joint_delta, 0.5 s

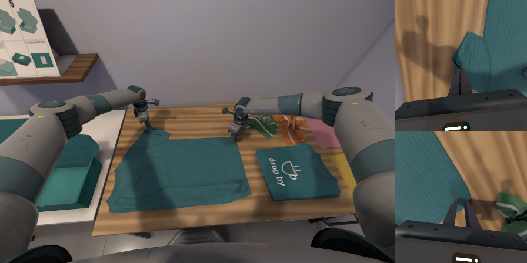R joints 76 32 -112 79 -98 59 2, 643 -238 835, 0 1 -100, 76 -65 0, 22. L joints 71 25 -98 53 85 -67 -46, 739 258 851, 0 0 -100, -97 -24 0, 2. Torso joints 864. Base. Head -3 52. Camera 133 -4 1582, 61 -3 -79, -5 -100 0

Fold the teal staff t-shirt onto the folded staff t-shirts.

R500492504483510504486522 L500500500500500500500498 B500500500
